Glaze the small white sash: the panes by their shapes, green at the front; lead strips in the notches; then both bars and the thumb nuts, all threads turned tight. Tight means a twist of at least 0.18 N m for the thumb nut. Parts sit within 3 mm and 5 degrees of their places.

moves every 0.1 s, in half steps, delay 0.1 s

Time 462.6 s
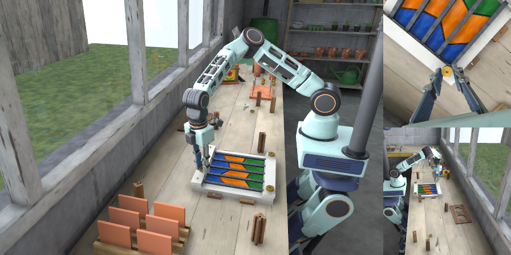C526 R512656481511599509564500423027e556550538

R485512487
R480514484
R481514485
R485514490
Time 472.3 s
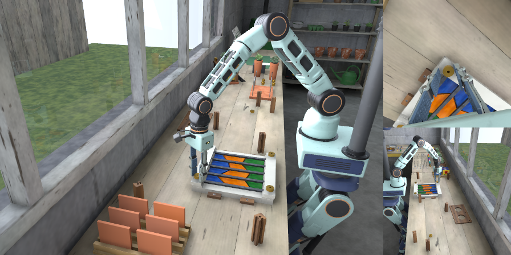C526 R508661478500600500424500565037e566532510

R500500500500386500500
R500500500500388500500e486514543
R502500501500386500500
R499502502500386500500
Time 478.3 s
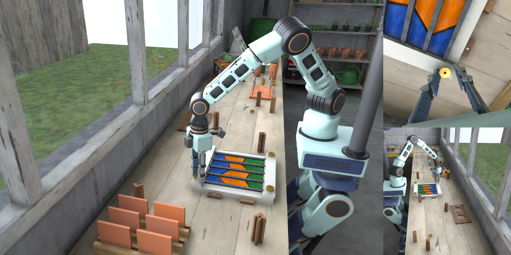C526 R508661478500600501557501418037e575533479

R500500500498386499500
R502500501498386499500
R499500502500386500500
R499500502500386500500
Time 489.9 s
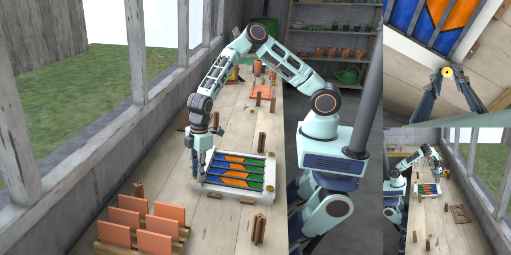C526 R508661478500600500534500406027e559543532

R501500498500618500500
R501500498500618500500
R503500497500618500500
R503500497500616500500
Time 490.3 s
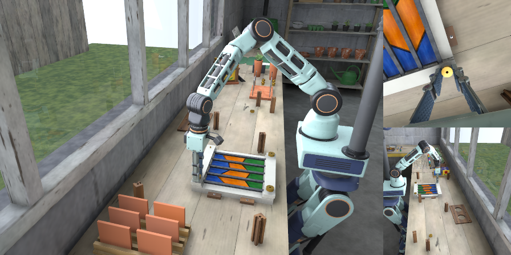C526 R508661479500600500449500414027e562538524

R503500497500618500500
R503500497500618500500
R503500497500618500500
R503500497497618500500
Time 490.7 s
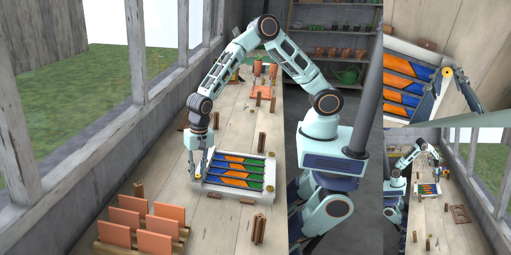C526 R508661479500600500401500485027e564534515

R503500497499618502500
R504500495500618500500
R504500495500618500500
R504500495498616499500
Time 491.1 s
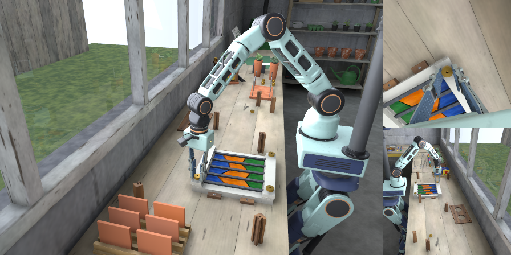C526 R508661479500600500426499567026e567532507

R504500495498616499500
R504500495498618499500
R505500494498618499500
R505500494498620499500
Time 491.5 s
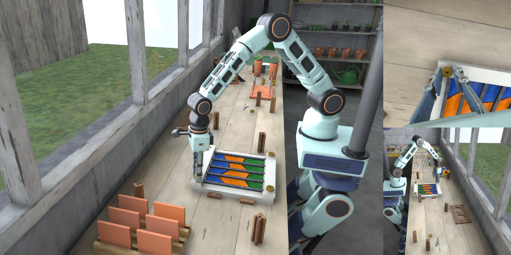C526 R508661479500600501504499600026e569531499

R505500494498618499500
R505500494498618499500
R505500494498616499500
R505502494498618499500
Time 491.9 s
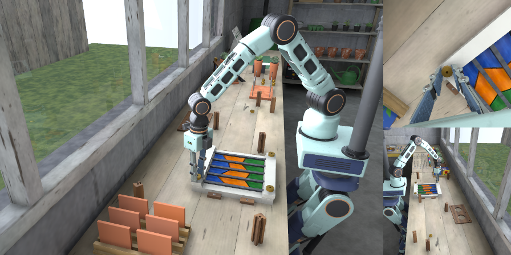C526 R508661479500600500580500560026e571531491

R505502494498616499500
R504500495498608499500
R505500497500594497500
R505500497501556498500
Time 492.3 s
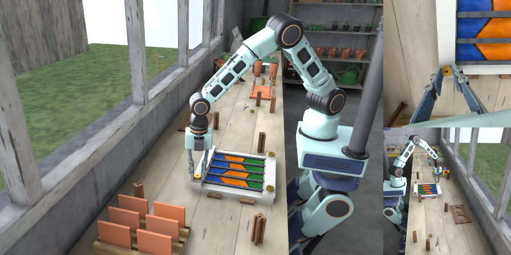C526 R507661479499600500598501481025e573532484

hold
hold
hold
R505500497498520499500
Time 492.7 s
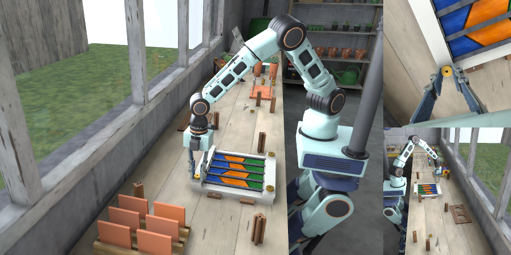C526 R507661479499600500594501465025e574532483

R505500497498546499500
R507500495500574497500
R508502496500592497500
R508502496500596497500
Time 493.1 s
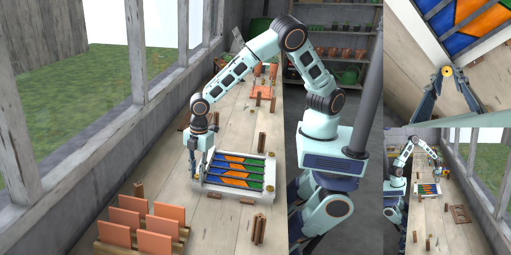C526 R507661479499600500573501431026e575533479

R511500496500586497500
R509500495500552497500
hold
hold
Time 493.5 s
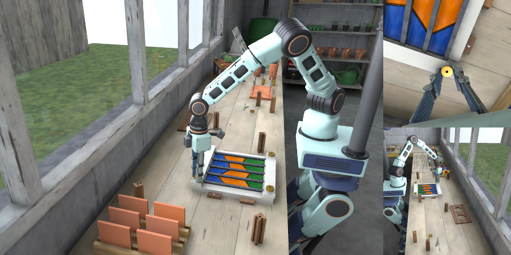C526 R507661479499600501531501405026e576535475

R508500494498478499511
R508500494498454499500
R508500494498426499500
R501500498501406498500
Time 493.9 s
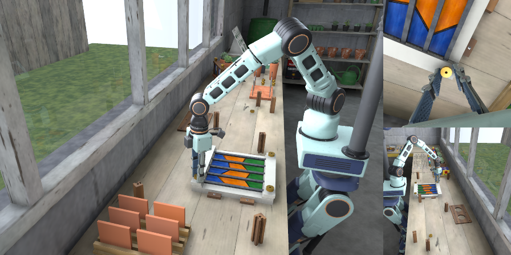C526 R508661478499600500551500414038e575533477

R500500500500398500500
R500500500500398500500
R502500501500398500500
R500500500500398500500
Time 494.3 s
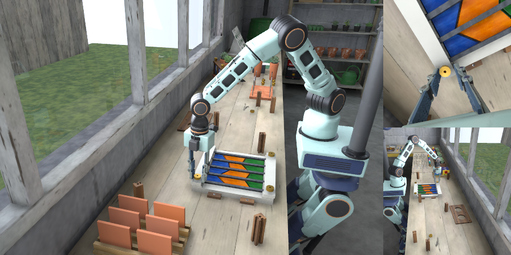C526 R508661478500600500596500472037e573532484

R499500502500398500500
R499500502500400500500
R499500502500406500500
R500498500500420500500
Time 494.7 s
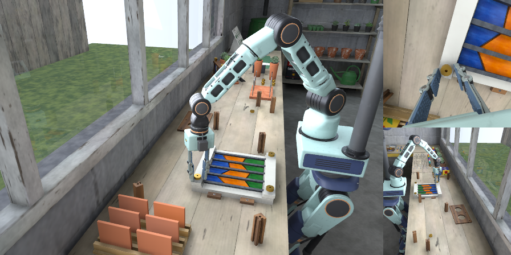C526 R508662478500600500589500545037e571531491

R500498500500452500500
hold
hold
R500502500500520500481
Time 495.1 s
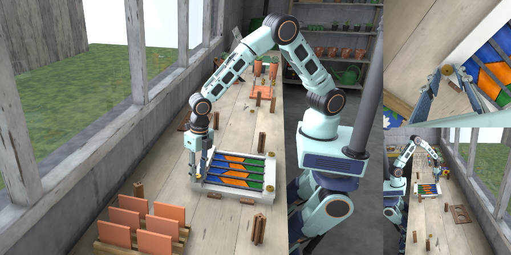C526 R508661478500600500572500569037e571531493

R500500500500540500500
R501500498498556499500
R501500498498562499500
R500500500500540500500
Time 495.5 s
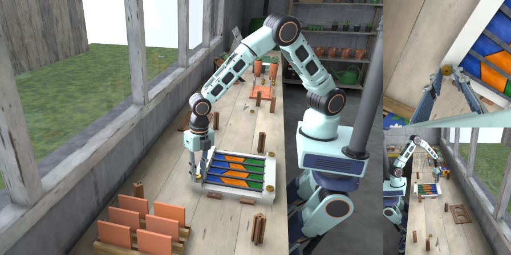C526 R508662478500600500590500543027e572531490

hold
hold
R500498503500522500500
R500500503500548500490
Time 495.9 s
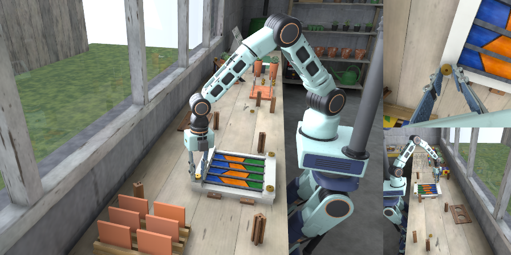C526 R508662478500600500595500531026e572531489

R503498503501576498500
R504498501501592498500
R506500499501598498500
R507500501501586498490
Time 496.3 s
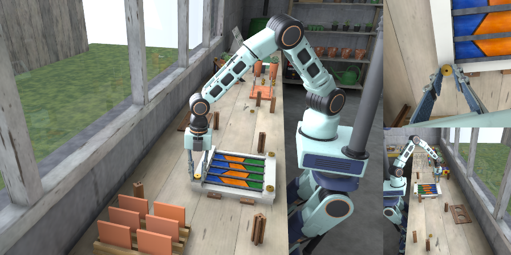C526 R507662478500600500597500474027e573532483

R507500501500552497500
R508500499498520499500
hold
hold
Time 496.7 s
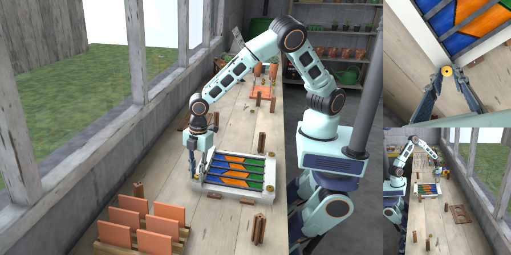C526 R507662479499600500583501444025e574533481

hold
hold
R508500496501498498516
hold
hold
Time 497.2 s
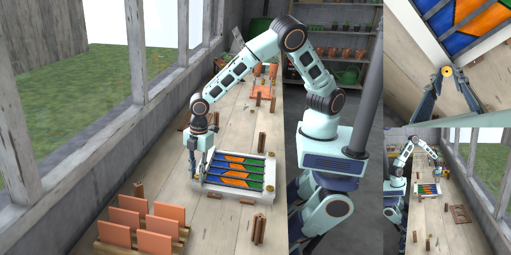C526 R507662478499600500583501444028e574533481

hold
hold
hold
R500494500
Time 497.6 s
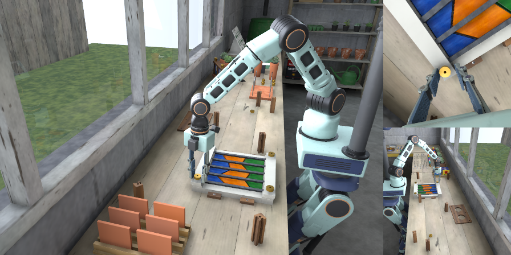C526 R508662478500600500583500445041e574533481

R500486500
R504460508500498500500
R508424522500496500500
R520414548500490500500
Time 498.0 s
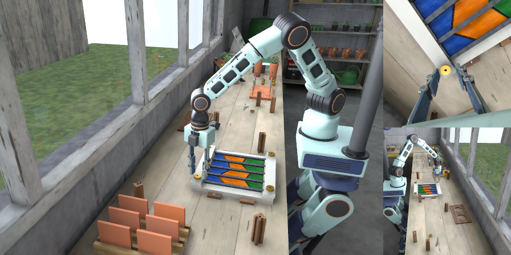C526 R509653480499600500584500446041e579528483

R535430578500482500500
R546460602501474498500
R551484611501470498500
R552498613501466498500
